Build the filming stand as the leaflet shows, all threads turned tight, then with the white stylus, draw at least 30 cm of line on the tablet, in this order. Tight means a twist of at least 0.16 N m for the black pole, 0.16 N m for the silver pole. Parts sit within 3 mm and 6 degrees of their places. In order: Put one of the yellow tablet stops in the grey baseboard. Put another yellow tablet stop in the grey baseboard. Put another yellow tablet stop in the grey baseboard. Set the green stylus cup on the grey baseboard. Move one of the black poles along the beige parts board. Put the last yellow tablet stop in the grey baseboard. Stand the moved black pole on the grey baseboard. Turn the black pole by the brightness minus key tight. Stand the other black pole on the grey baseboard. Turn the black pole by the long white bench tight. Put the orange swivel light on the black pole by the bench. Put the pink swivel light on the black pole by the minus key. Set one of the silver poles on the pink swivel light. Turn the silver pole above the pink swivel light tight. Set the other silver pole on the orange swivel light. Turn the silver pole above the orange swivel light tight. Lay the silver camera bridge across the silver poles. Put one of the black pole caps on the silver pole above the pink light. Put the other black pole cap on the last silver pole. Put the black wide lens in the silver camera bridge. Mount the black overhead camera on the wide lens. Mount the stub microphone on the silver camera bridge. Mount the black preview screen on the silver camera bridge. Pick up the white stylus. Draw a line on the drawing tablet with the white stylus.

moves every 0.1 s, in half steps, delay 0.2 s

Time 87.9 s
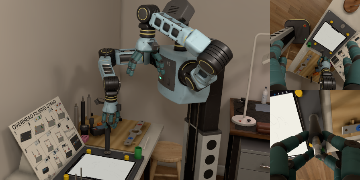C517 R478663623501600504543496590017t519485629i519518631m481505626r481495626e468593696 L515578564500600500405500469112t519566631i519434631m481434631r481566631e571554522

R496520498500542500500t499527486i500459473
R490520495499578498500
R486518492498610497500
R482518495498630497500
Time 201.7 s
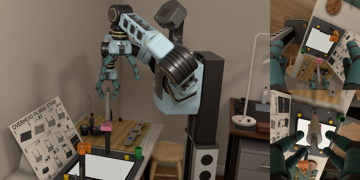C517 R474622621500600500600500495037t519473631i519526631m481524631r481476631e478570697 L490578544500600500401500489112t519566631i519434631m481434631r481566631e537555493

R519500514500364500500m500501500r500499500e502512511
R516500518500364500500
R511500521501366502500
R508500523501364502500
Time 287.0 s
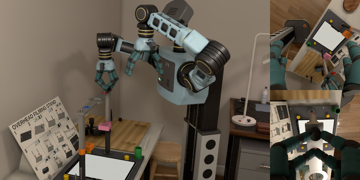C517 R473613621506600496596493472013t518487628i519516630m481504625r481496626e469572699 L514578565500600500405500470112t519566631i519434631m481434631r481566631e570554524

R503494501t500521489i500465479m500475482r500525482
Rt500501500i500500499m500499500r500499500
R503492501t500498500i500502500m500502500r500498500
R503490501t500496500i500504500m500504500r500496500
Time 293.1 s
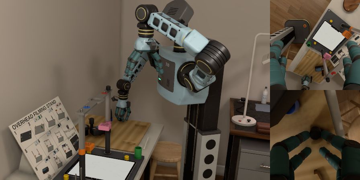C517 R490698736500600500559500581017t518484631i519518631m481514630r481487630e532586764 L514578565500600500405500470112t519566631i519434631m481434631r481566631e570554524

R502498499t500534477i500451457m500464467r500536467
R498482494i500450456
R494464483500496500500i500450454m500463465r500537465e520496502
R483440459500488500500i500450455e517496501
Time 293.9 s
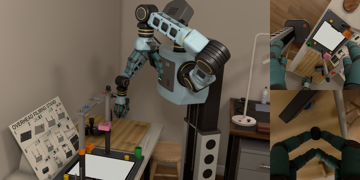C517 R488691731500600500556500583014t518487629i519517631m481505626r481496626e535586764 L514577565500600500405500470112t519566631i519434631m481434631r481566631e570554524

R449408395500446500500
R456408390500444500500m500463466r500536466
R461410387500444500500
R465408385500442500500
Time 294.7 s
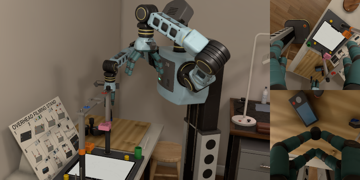C517 R471660696499600501499499600014t518487629i519517631m481505626r481496626e508590759 L514578565500600500405500470112t519566631i519434631m481434631r481566631e570554524

R476404385498442501500e399472413 Le500500500
R475404386498444501500e408464404
R471404388498444501500
R468406387500444500500
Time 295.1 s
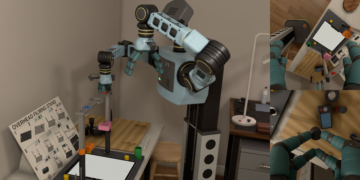C517 R466643676500600501465499594014t518487629i519517631m481505626r481496626e489588746 L514578565500600500405500470112t519566631i519434631m481434631r481566631e570554524

R467408388500444500500
R465408389498444501500
R465410389497444499500
R465410389498444501500e477448382
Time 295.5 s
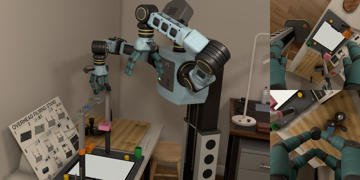C517 R459625654500600501433499574014t518487629i519517631m481505626r481496626e475581727 L514578565500600500405500470112t519566631i519434631m481434631r481566631e570554524

R465410389498444501500e491434378
R464412392498450501500e504434376
R465418401498458501500e517434382
R473434420498472501500e522450401
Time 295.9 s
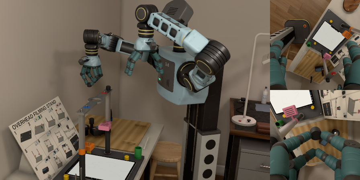C517 R453609634500600501412500547014t518487629i519517631m481505626r481496626e470573706 L514578565500600500405500470112t519566631i519434631m481434631r481566631e570554524

R480450442498482504500
R488470470
R494488490
hold
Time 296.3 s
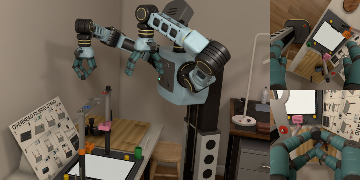C517 R447597619501600501404500528014t518487629i519517631m481505626r481496626e473563688 L514578565500600500405500470112t519566631i519434631m481434631r481566631e570554524

hold
hold
hold
hold
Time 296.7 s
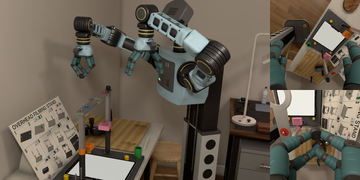C517 R446595617500600500404500526014t518487629i519517631m481505626r481496626e473562685 L514578565500600500405500470112t519566631i519434631m481434631r481566631e570554524

R500498504t500532480i500451454
R502498506
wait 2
Ri500451455m500464467r500535467
R502500503t501531481
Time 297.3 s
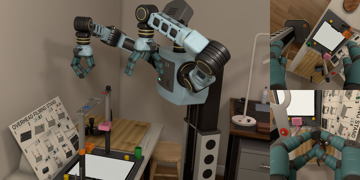C517 R446595617499600500404499527014t518487629i519517630m481505626r481496626e473562686 L514578565500600500405500470112t519566631i519434631m481434631r481566631e570554524

Rm500464468
Rr500535468 B500503500
B502510500
B504521499
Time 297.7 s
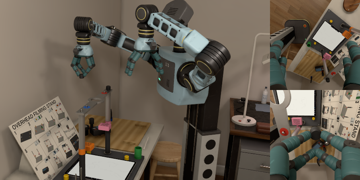C517 R446595617499600500404499527014t519487629i519517630m481505626r481496626e473562686 L514578565500600500405500470112t519566631i519434631m481434631r481566631e570554524

B505531499
B506541498
B508548498
B509554498
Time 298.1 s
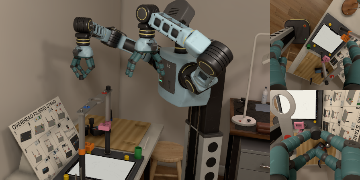C517 R447595611500600499404500527014t519487629i519517630m481505626r481496626e475562678 L514577559500600500405500470112t519566631i519434631m481434631r481566631e571554516

B509557498
B509558498
B509557498
B509553498
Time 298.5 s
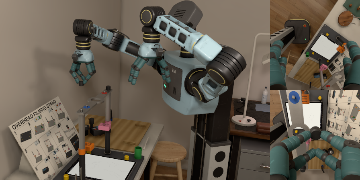C517 R451595585499600500404499527014t519487629i519517630m481505626r481496626e478562656 L518578532500600500404500471112t519566631i519434631m481434631r481566631e573554493

B508548498
Rt499531482i501452455 B507541499
B505532499
B503521499
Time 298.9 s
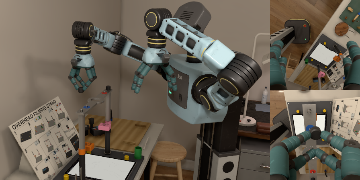C517 R454595563499600500404499528014t519487629i519517630m481505626r481496626e481562634 L521578509500600501404500471112t519566631i519434631m481434631r481566631e576554470

Rt500531482i501452457m500465470r500534470 B501510500
Ri501453458
hold
Rt500531482i501454459m500466471r500533471
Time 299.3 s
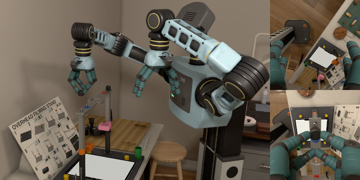C517 R455595555499600500404499528014t518486630i519516630m481505626r481496626e483562624 L522578501500600501404500471112t519566631i519434631m481434631r481566631e577554460

Rt500530483i501454460
Ri501454460m500466472r500533472
Ri501454460
Ri501454460
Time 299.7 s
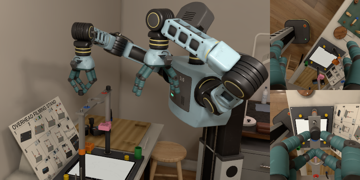C517 R455595556499600500404499528014t518486630i519516630m481505626r481496626e483562624 L521577503500600500404500471112t519566631i519434631m481434631r481566631e577554460

Ri501454461m500467472
Ri501454461r500532472
Ri501455462m500467473r500532473
Rt500529484i501455462
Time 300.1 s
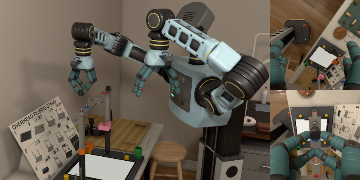C517 R455595556499600500404499528014t518486630i519516630m481505626r481496626e483562624 L522578502500600500404500471112t519566631i519434631m481434631r481566631e577554460

Ri501455462
R502504503i501455462
R504516502499500503500i501455462
R505534504500500504500i501455462
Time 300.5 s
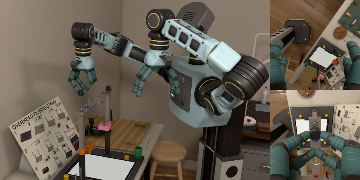C517 R455595556499600500404499528014t518486630i519516630m481505626r481496626e483562624 L522578502500600500404500471112t519566631i519434631m481434631r481566631e577554460

R504550502i501455462
R504556502i501455463m500468474
R502552503i501455463
R502544503i501455462
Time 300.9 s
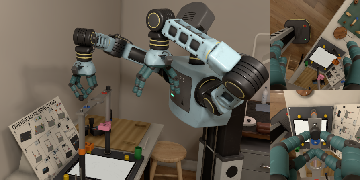C517 R455602556497600501404497528014t518486630i519516630m481505626r481496626e482564625 L522578502500600500404500471112t519566631i519434631m481434631r481566631e577554460

R502536503i501455462
R502530503i501455462
R502528503i502455462
R502528503i502455462
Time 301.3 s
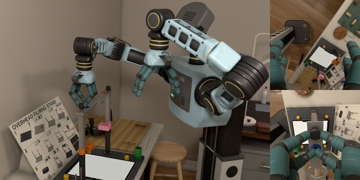C517 R455609556497600501404497528014t518486630i519516630m481505626r481496626e481568627 L522578502500600500404500471112t519566631i519434631m481434631r481566631e577554460

R502528503i502455462
R502530503i502455462m500467473
R501528502t500532480i500456466m500467472r500532472
R501524502i500455465r500533471
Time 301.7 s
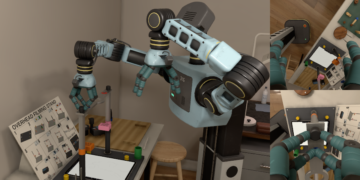C517 R455613556497600500404497528014t518486630i519516630m481505626r481496626e480570628 L522577502500600500404500471112t519566631i519434631m481434631r481566631e577554460

R500510500t500532479i500454463m500465470r500534470
R499500503t500533477i500451459m500463466r500536466
R499494503t500534476i500450456m500462464r500537464
R499490503
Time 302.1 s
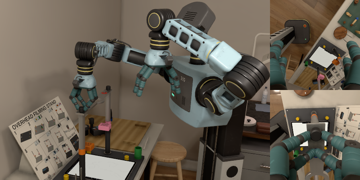C517 R456613556497600499404497528014t518487629i519517630m481505626r481496626e480570628 L522578502500600500404500471112t519566631i519434631m481434631r481566631e577554460

hold
hold
hold
hold
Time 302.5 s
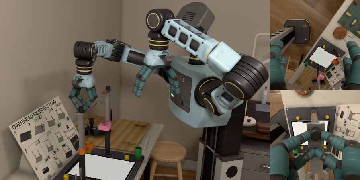C517 R455613556498600500404498528014t518487629i519517630m481505626r481496626e480570628 L521578502500600500404500471112t519566631i519434631m481434631r481566631e577554460

R502492503t500524486i500462476m500472479r500527479
R502490503t500506497i500490496m500493496r500507496
Rt500498500i500501500m500501500r500499500
R502486503t500497500i500503500m500503500r500497500
R502470506t500494500i500507500m500509501r500491501
R497456514500502500500t500479501i500521500m500523503r500475503
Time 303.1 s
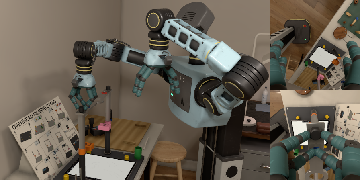C517 R455612556498600501404498528017t518485629i519518630m481507627r481495627e480570627 L521578502500600500404500471112t519566631i519434631m481434631r481566631e577554460

R482448535500506500500t500477502i500521501m500528504r500471504
R469452563500508500500i500515500m500524503r500475503
R454474596500514500500i500507500m500515501r500484501
R447500622500518500500m500508500
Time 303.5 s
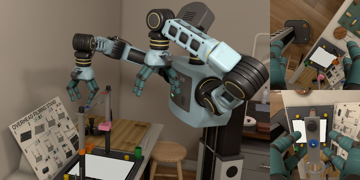C517 R453605559498600501405497530055t518464631i519536631m481528630r481472630e481567628 L522578502500600500404500471112t519566631i519434631m481434631r481566631e577554460

R446526634500522500500r500496500
R449542639500524500500e509524603
R455552638500524500500
R462558633502524499500
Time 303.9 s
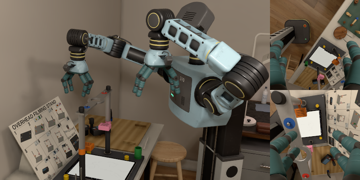C517 R444605579498600500408498540063t518460631i519540631m481539631r481461631e481568642 L522578502500600500404500471112t519566631i519434631m481434631r481566631e577554460

R468566632502524499500
R470570631502526499500
R474574630500526500500
R479576630500526500500
